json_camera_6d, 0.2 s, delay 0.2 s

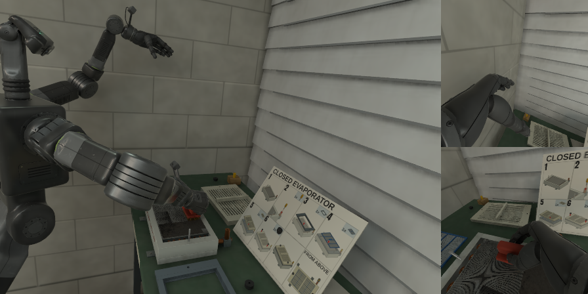R -108 222 1026, -32 53 79, 92 -1 38, 18, tips 15 30 124, 23 63 125, 6 63 125, -10 43 56, -22 41 51. L -258 -418 1220, 65 76 5, -46 44 -77, 96, tips 15 12 123, 21 -106 124, 4 -106 125, -13 -107 122, -28 -104 102. Base. Camera 609, 10 -96 -27
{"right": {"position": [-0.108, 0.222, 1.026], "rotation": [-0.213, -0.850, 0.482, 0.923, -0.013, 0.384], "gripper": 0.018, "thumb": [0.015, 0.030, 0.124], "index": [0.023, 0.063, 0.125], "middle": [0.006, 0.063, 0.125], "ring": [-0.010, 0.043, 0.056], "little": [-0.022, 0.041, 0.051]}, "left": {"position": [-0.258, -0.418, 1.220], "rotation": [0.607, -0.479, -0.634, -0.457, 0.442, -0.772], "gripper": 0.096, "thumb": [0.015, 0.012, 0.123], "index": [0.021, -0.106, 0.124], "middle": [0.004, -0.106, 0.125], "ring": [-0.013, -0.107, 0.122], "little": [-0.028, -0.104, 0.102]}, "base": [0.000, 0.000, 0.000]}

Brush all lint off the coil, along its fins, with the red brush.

{"right": {"position": [-0.191, 0.224, 0.992], "rotation": [-0.212, -0.849, 0.485, 0.924, -0.013, 0.382], "gripper": 0.004, "thumb": [0.017, 0.054, 0.115], "index": [0.022, 0.051, 0.121], "middle": [0.006, 0.053, 0.121], "ring": [-0.011, 0.042, 0.056], "little": [-0.021, 0.041, 0.052]}, "left": {"position": [-0.259, -0.419, 1.219], "rotation": [0.607, -0.479, -0.634, -0.457, 0.443, -0.772], "gripper": 0.096, "thumb": [0.015, 0.012, 0.123], "index": [0.021, -0.106, 0.124], "middle": [0.004, -0.106, 0.125], "ring": [-0.013, -0.107, 0.122], "little": [-0.028, -0.104, 0.102]}, "base": [0.000, 0.000, 0.000]}
